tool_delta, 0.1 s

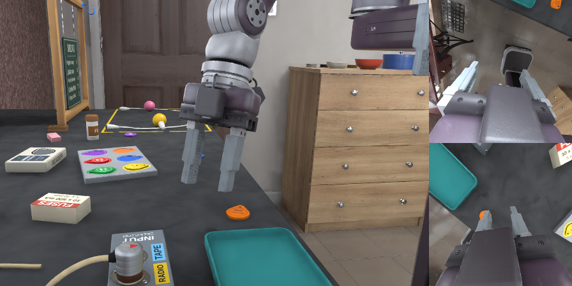R -5 161 446, -16 96 -25, -91 -4 42, 44. L 249 4 344, 0 100 0, -31 0 95, 94. Camera 207, 1 24 97, 100 -2 0

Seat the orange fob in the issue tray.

R504458507508498485500 L500500500500500500500
